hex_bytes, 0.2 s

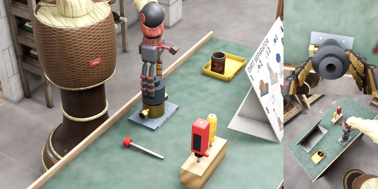R 12 966 1416, 0 100 0, -41 0 -91, 84. Camera 1102, -2 58 81, 100 3 0

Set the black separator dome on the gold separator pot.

7FD8048088028059B3414
